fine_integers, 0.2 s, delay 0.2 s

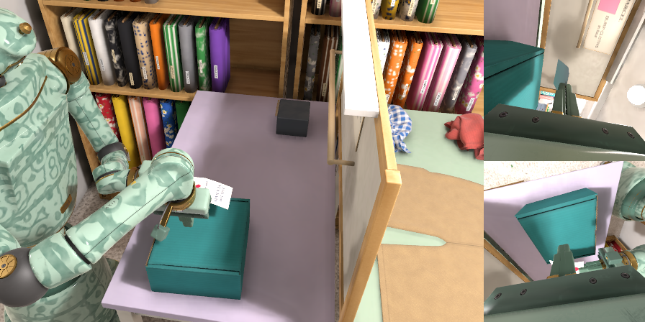R 561 -141 229, -2 30 -95, -100 -5 0, 0. L 522 9 181, 100 4 -1, 1 0 100, 0. Base. Camera 776 -724 944, -12 74 -66, 99 17 0
56089,-14116,22857,-21157,20040,3238,0,52188,869,18067,11965,12442,12292,28,0,0,0

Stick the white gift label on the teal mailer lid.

56082,-14101,22863,-21154,20038,3242,0,51595,-3465,17670,11888,12580,12419,166,0,26,4
